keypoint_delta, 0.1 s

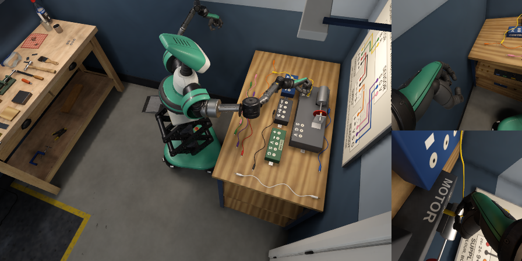R 590 1236 942, 73 32 -60, 64 -2 77, 0, tips 14 38 107, 19 53 109, 7 45 63, -10 43 56, -22 41 51. L 25 1130 1485, 12 94 -32, -91 -3 -41, 9, tips 17 -30 106, 18 -64 108, 6 -43 74, -10 -40 66, -22 -39 60. Base. Camera 1347, -10 86 50, 99 11 0

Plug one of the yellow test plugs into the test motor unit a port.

R501497499500501501500501501t505512493i503488491m500500500r500500500l501500501 L502499500495501498503501502t500500500i500500500m500500501r500500500l501500500 B500500500
